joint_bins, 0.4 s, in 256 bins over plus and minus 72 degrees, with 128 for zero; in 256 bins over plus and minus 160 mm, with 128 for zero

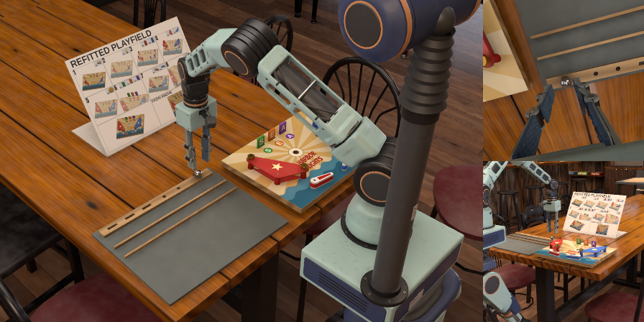R joints -18 53 -30 83 31 52 -21, 606 -18 86, 0 -1 -100, 1 100 -1, 39. Torso joints 365. Base. Camera -446 907 1154, 55 -57 -61, -72 -69 0

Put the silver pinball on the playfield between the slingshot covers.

127 131 127 126 131 128 126 72 127 128 128 128
